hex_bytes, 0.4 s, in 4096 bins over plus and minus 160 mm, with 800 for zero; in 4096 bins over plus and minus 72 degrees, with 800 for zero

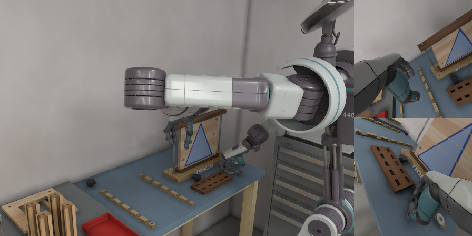R 301 896 1698, -1 100 0, -98 -1 20, 12, tips 24 35 133, 26 80 135, 9 54 83. L 30 627 1465, -1 100 1, 72 1 -69, 54, tips 21 -21 153, 30 -95 155, 5 -95 154. Base. Camera 894, 1 33 94, 100 -3 0

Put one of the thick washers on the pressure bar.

7F880473C800800800FFF8008008007FC7F27FA80080F7F78008008008008008008B3800800800800800800800800800800800800
